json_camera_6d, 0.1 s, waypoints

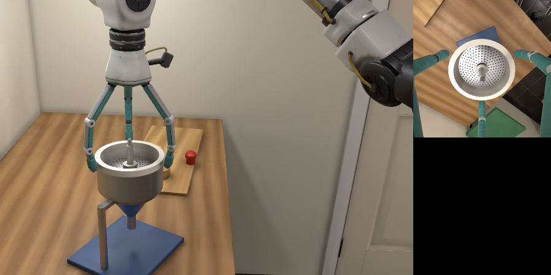R -142 32 882, -4 91 41, 17 41 -89, 136, tips 0 -75 199, 64 37 200, -65 37 200. Base. Camera 617, 5 -91 -41
{"arm": {"position": [-0.142, 0.032, 0.882], "rotation": [0.984, -0.033, 0.177, 0.175, 0.414, -0.893], "gripper": 0.136, "thumb": [0.000, -0.075, 0.199], "index": [0.064, 0.037, 0.200], "middle": [-0.065, 0.037, 0.200]}, "base": [0.000, 0.000, 0.000]}

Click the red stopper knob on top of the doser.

{"arm": {"position": [-0.141, 0.018, 0.876], "rotation": [0.984, -0.037, 0.176, 0.175, 0.416, -0.892], "gripper": 0.135, "thumb": [0.000, -0.073, 0.200], "index": [0.064, 0.037, 0.199], "middle": [-0.064, 0.037, 0.200]}, "base": [0.000, 0.000, 0.000]}
